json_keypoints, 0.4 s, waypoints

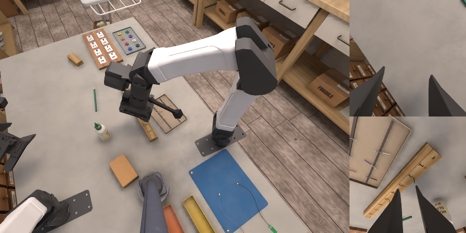R 228 -72 74, 17 23 -96, -82 57 -1, 27. L 320 315 129, 54 -7 -84, -67 -64 -38, 75. Camera -100 -28 628, 45 -21 -87, -42 -91 0
{"right": {"points": [208.1, -99.6, 189.1, 247.6, -85.3, 74.3, 208.9, -58.6, 73.9]}, "left": {"points": [255.8, 322.5, 229.7, 288.8, 284.2, 111.0, 352.1, 345.3, 146.8]}}

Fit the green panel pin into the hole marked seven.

{"right": {"points": [209.2, -90.2, 181.4, 248.6, -75.0, 66.6, 209.5, -49.0, 66.3]}}
